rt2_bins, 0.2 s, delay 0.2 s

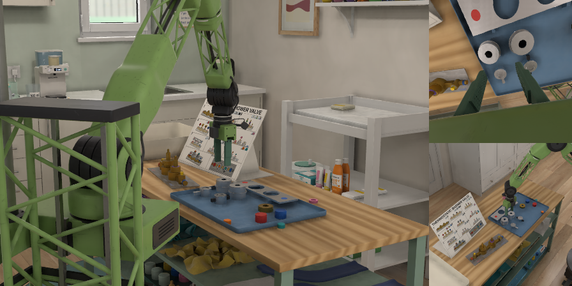R 846 -11 120, 1 0 -100, -67 -74 -1, 58. Base. Camera -1179 -705 628, 92 33 -20, 34 -94 0

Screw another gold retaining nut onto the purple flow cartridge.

0 105 94 122 129 127 160 112 128 128 128
